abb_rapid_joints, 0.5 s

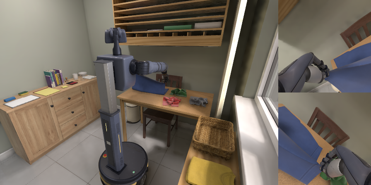R joints 82 8 -108 35 85 -40 28, 766 -116 206, -3 0 -100, 99 13 -3, 0, tips 15 38 125, 20 50 125, 5 52 126, -12 47 122, -27 49 109. L joints 45 20 -10 78 14 -73 12, 723 315 313, 21 3 -98, -97 -12 -21, 0, tips 16 -42 124, 22 -53 126, 5 -54 126, -12 -47 122, -27 -49 109. Torso joints 764. Base. Camera -842 -794 788, 77 51 -39, 54 -84 -3
T_ROB_R: MoveAbsJ [81.8,8.4,-107.6,34.5,84.7,-40.1,27.9], vmax, fine, tool0;
T_ROB_R: g_MoveTo 0.0;
T_ROB_R: Set_thumb [15.2,37.6,124.6];
T_ROB_R: Set_index [20.2,50.4,125.3];
T_ROB_R: Set_middle [4.6,51.7,125.7];
T_ROB_R: Set_ring [-12.5,47.0,122.0];
T_ROB_R: Set_little [-27.4,48.6,109.5];
T_ROB_L: MoveAbsJ [45.2,20.0,-10.2,78.5,14.3,-72.7,12.2], vmax, fine, tool0;
T_ROB_L: g_MoveTo 0.0;
T_ROB_L: Set_thumb [16.2,-42.1,124.4];
T_ROB_L: Set_index [22.3,-52.9,126.4];
T_ROB_L: Set_middle [5.2,-54.2,125.9];
T_ROB_L: Set_ring [-12.5,-47.3,122.0];
T_ROB_L: Set_little [-27.2,-48.9,109.4];
Set_torso [764.1];
Set_base [0.0,0.0,0.0];

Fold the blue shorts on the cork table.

T_ROB_R: MoveAbsJ [81.8,8.3,-107.7,34.4,84.7,-40.1,27.9], vmax, fine, tool0;
T_ROB_R: Set_thumb [19.1,69.8,108.8];
T_ROB_R: Set_index [19.4,33.5,117.3];
T_ROB_R: Set_middle [4.9,41.9,120.8];
T_ROB_R: Set_ring [-12.5,46.9,122.0];
T_ROB_R: Set_little [-27.1,49.4,109.4];
T_ROB_L: MoveAbsJ [45.2,20.0,-10.2,78.1,14.2,-72.3,12.2], vmax, fine, tool0;
T_ROB_L: Set_thumb [18.8,-73.2,108.2];
T_ROB_L: Set_index [19.0,-32.9,117.3];
T_ROB_L: Set_middle [5.1,-44.1,120.6];
T_ROB_L: Set_little [-27.2,-48.8,109.4];
Set_base [0.1,0.0,0.0];
